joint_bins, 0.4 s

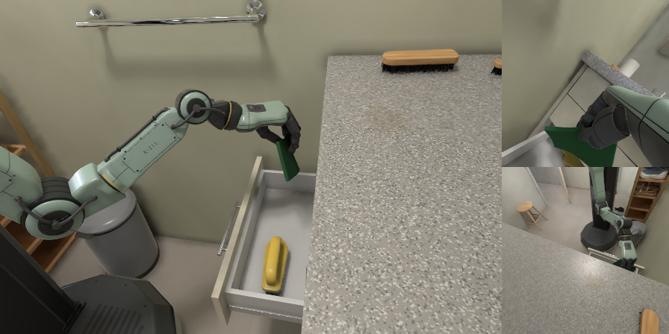R joints -45 14 99 -22 -55 23, 589 436 754, 39 18 -91, 82 38 42, 0, tips 19 49 148, 28 62 151, 7 62 152, -16 58 146. Torso joints 478. Camera 688 -217 1231, -22 73 -64, 97 22 -9

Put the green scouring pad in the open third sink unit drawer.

128 128 128 128 128 128 0 128 128 128 128 128 128 128 128 128 128 128 128 121
